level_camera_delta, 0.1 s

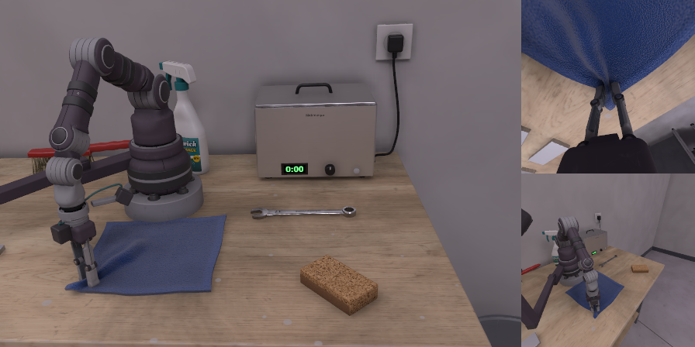R -308 477 674, 0 100 0, 80 0 -60, 11. Camera 497, -2 41 91, 100 5 0

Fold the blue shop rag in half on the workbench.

R505502498500500500495
